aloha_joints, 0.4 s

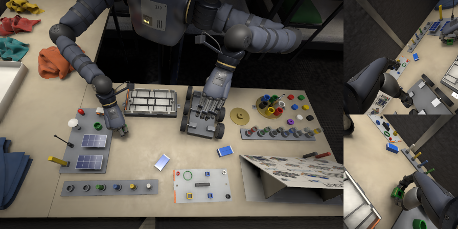R joints 73 18 -86 86 57 -54 29, 576 58 37, 0 0 -100, 71 70 0, 26, tips 15 27 124, 23 67 125, 6 67 125, -10 41 57, -22 41 52. L joints 95 89 -72 129 80 -79 41, 430 354 253, 0 0 -100, -100 0 0, 96, tips 15 12 123, 21 -106 124, 4 -106 125, -13 -107 122, -28 -104 102. Torso joints 702. Base. Camera 773 338 744, -44 -13 -89, -39 92 6
[1.659, 1.548, -1.262, 2.256, 1.403, -1.387, 0.721, 1.00, 0.015, 0.012, 0.123, 0.021, -0.106, 0.124, 0.004, -0.106, 0.125, -0.013, -0.107, 0.122, -0.028, -0.104, 0.102, 1.278, 0.308, -1.505, 1.496, 0.996, -0.942, 0.508, 0.27, 0.015, 0.027, 0.124, 0.023, 0.067, 0.125, 0.006, 0.067, 0.125, -0.010, 0.041, 0.057, -0.022, 0.041, 0.052, 0.702, 0.000, 0.000, 0.000]

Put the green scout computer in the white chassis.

[1.659, 1.549, -1.262, 2.256, 1.403, -1.386, 0.721, 1.00, 0.015, 0.012, 0.123, 0.021, -0.106, 0.124, 0.004, -0.106, 0.125, -0.013, -0.107, 0.122, -0.028, -0.104, 0.102, 1.349, 0.523, -1.442, 1.776, 1.117, -1.030, 0.448, 0.11, 0.016, 0.038, 0.121, 0.023, 0.062, 0.123, 0.006, 0.061, 0.123, -0.010, 0.042, 0.056, -0.021, 0.041, 0.052, 0.702, 0.000, 0.000, 0.000]
